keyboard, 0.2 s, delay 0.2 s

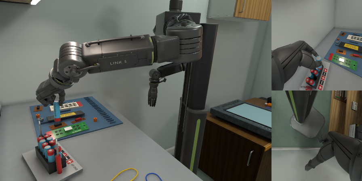R 151 481 1273, 2 80 60, -6 60 -80, 81, tips 13 -10 103, 18 89 104, 3 90 105, -11 90 102, -24 88 86. L -243 225 541, 1 89 46, 100 0 -2, 5, tips 12 -28 104, 13 -53 105, 6 -38 53, -9 -35 47, -18 -35 43. Base. Camera 1285, 1 31 95, 100 -3 0

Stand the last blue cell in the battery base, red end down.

L> f22 s4 i1 x5
